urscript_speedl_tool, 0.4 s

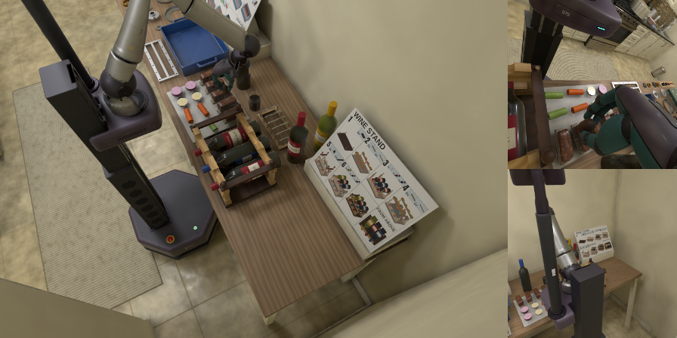R -134 991 929, 4 100 -1, -96 4 28, 16, tips 16 29 124, 24 61 126, 6 60 125, -10 43 56, -22 42 51. Base. Camera 1255, -2 87 49, 100 2 0

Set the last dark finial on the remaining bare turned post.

speedl(in_tool([0.198, 0.125, -0.049, -0.04, -0.02, -0.29]), a=5)
rq_move(251)
set_thumb([0.000, 0.000, 0.000])
set_index([0.000, 0.000, 0.000])
set_middle([0.000, 0.000, 0.000])
set_ring([0.000, 0.000, 0.000])
set_little([0.000, 0.000, 0.000])
set_base([0.000, 0.000, 0.000])
